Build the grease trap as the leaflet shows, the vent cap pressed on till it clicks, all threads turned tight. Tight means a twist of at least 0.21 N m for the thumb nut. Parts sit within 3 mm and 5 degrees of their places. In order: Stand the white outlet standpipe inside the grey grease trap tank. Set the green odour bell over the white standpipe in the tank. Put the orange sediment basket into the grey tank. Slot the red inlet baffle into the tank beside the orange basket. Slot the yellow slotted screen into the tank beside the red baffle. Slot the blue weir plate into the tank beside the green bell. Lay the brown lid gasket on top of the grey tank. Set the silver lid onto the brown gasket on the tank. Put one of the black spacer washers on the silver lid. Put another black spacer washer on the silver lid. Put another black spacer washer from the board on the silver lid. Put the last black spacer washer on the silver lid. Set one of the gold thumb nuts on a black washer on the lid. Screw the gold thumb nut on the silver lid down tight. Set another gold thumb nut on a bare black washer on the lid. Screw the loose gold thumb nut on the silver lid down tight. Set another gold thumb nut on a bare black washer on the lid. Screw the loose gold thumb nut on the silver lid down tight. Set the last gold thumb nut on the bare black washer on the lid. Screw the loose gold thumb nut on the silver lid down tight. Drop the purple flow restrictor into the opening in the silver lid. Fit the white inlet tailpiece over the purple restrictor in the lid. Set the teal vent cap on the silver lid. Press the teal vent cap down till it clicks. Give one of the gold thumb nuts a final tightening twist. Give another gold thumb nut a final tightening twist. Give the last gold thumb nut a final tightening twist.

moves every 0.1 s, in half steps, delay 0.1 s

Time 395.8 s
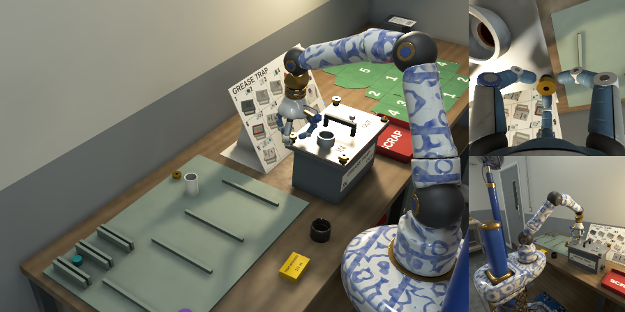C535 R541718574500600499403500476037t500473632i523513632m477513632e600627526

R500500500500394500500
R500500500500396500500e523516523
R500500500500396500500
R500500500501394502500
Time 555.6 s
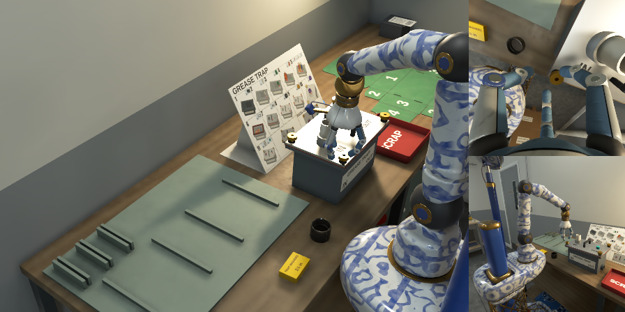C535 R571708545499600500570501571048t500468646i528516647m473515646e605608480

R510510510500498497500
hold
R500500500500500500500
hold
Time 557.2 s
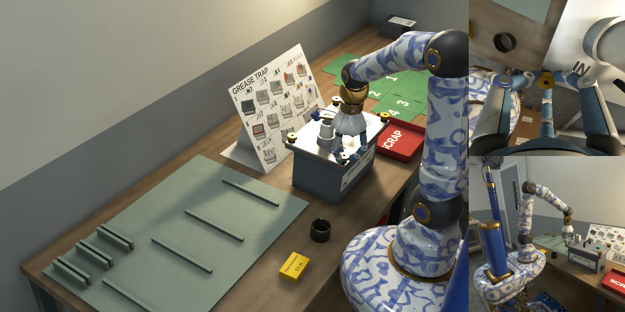C535 R575715548500600500572500569022t500480645i516510645m484510645e603609485

R500500500500522500500t500520490
R500500500500528500500
R500500500500530500500m523483484
R498500501500530500500
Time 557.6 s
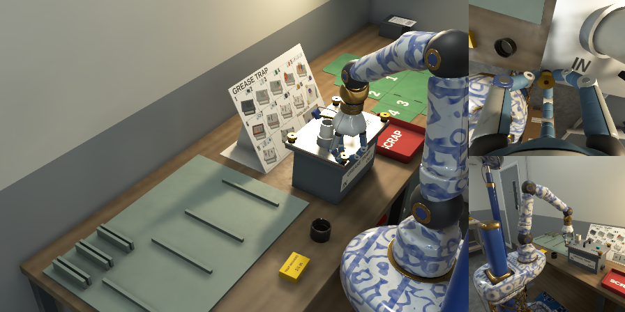C535 R575715548500600500581500559021t500480645i517508645m486511645e603609485

R498500501500530500500i473489483m520481484
R498500501500530500500t500520489i472490483m519479484
R498500501500530500500
R498498501500526500500i471492483m517477484
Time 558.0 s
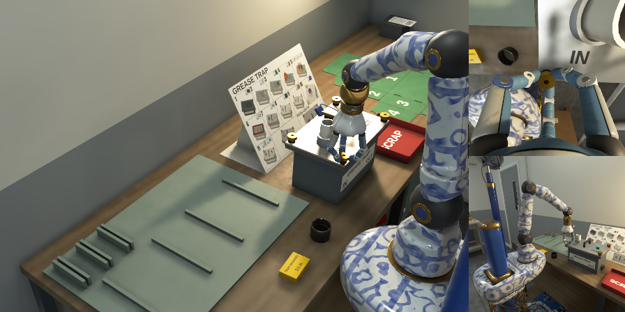C535 R575715548500600500592500540022t500480645i519506645m488513645e603609485

R498498504500518500500
R498500504500514500500i470494483m515475484
R500500503500512500500
R500500500500496500500i470495483m515473484
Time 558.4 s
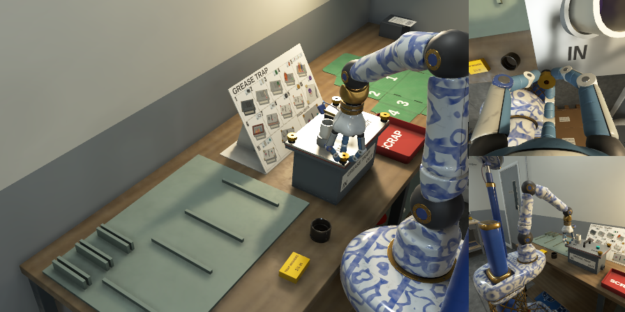C535 R575715548500600500596500527022t500480645i519505645m489514645e603609485

hold
Rt501520489i469495483m514472484
hold
Rt501521489i470496483m514472483
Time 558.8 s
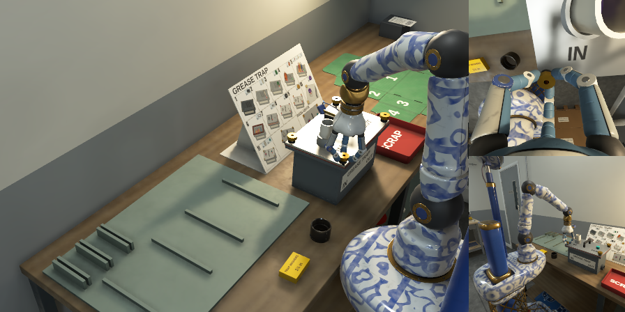C535 R575715548500600500596500530022t500480645i518506645m488513645e603609485

Rt500512495i482496492m512486492
Rt500501500i498499500m501499500
Rt500499500i501500500m499500500
R498500501t500499500i501500500m498500500
Rt500498499i501501499
R500500500t500498500i502501500m498500500
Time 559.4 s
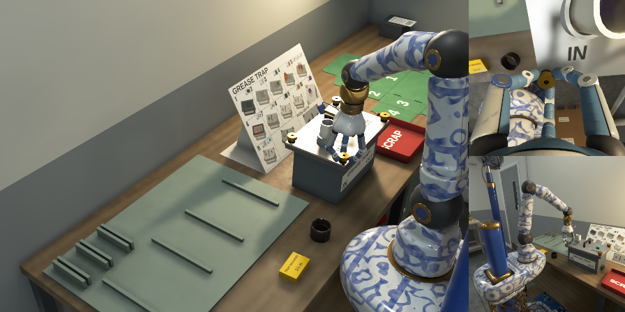C535 R575715548500600500596500529027t500477646i520507646m486515645e603609485

Rt500491500i508506500m489503500
Rt500486501i512510501m481506500
Rt500482501i515512501m479507501
Rt500481501i515512501m481508501
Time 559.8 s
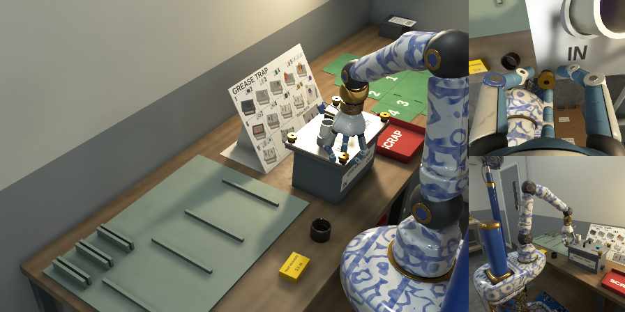C535 R575715548500600500596500529050t500466646i529514646m473518646e603609485

Ri512509500
Rm493503500
hold
hold
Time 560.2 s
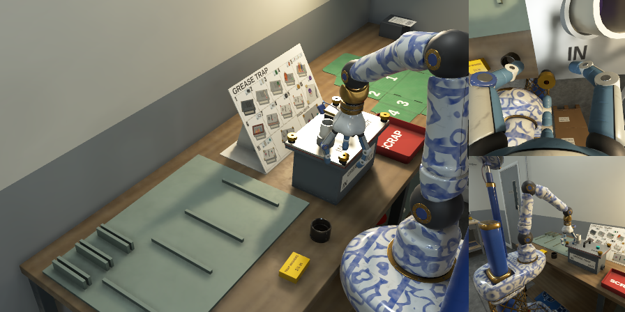C535 R575715548500600500596500529082t500450647i542524647m458524647e603609485

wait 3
R500498500
hold
hold
R500496500
R500490500
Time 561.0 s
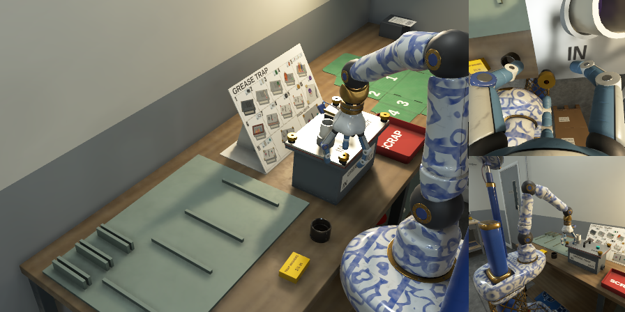C535 R575715548500600500596500529083t500450647i543525646m457525646e603609485

R500474500
R502452499
R510436493
R522426482
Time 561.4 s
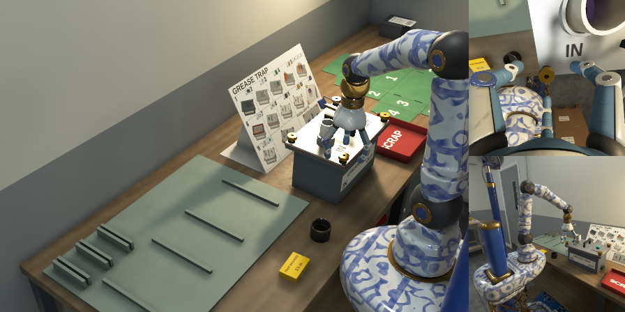C535 R575709548500600500596500529083t500450647i543525646m457525646e605609482

R533424474
R542424469
R543430467
R538436471
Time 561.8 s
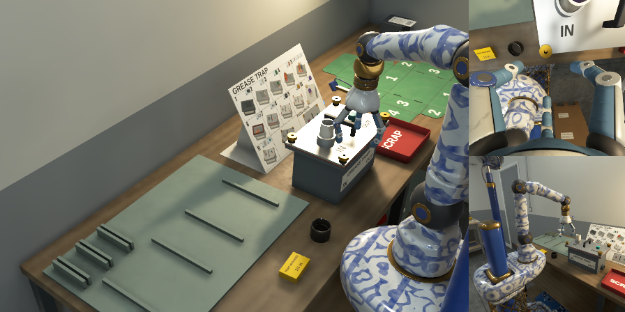C535 R581693543499600500596501529083t500450647i543525646m457525646e613608471

R531448474
R520466483
R511482492
hold
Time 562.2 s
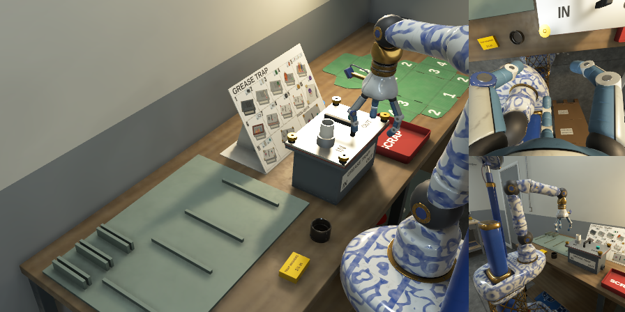C535 R588681537499600500596501529083t500450647i543525646m457525646e619609463

hold
hold
hold
hold
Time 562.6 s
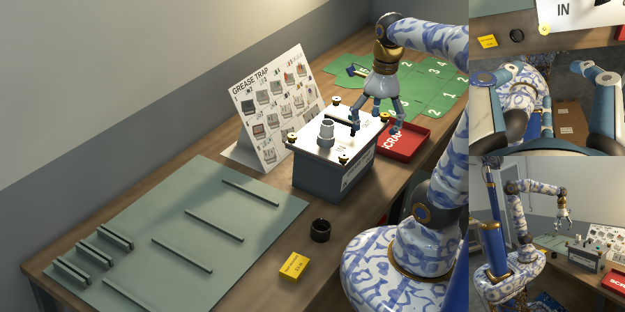C535 R588681537500600500596500529083t500450647i543525646m457525646e619609462

hold
hold
hold
hold
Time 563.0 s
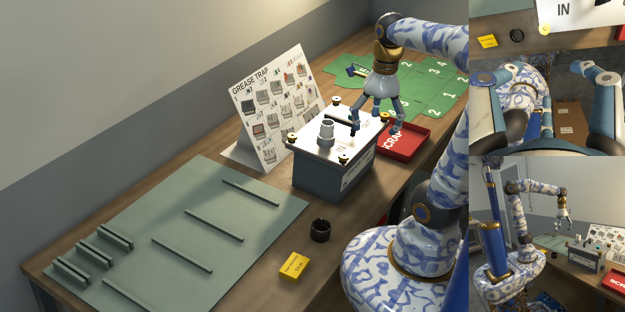C535 R588681537500600500596500529083t500450647i543525646m457525646e619609462

hold
hold
hold
hold
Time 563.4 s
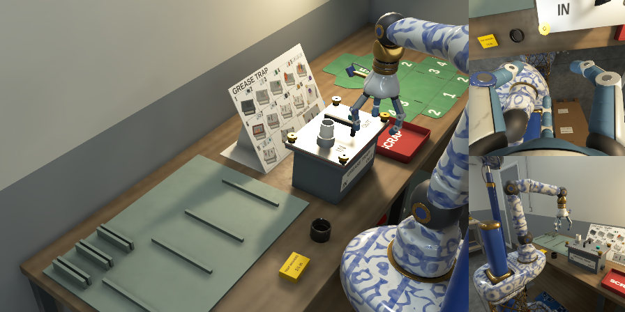C535 R588681537500600500596500529083t500450647i543525646m457525646e619609462

done
